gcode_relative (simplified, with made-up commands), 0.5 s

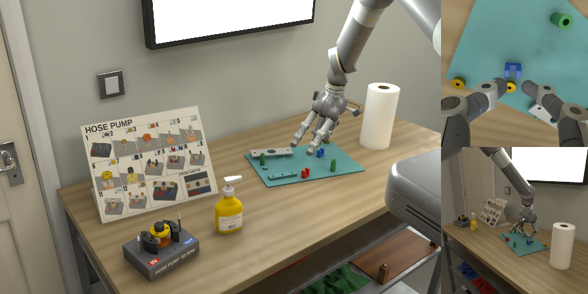R 688 -137 907, 13 5 -99, -35 94 1, 18, tips 0 -22 176, 30 125 157, 0 20 178, -30 125 156. Base. Camera -308 716 1535, 80 -38 -46, -44 -90 -1

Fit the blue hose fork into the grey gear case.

G91 G1 X0.0 Y1.2 Z-15.5 A0.0 B0.0 C0.0 S18.0
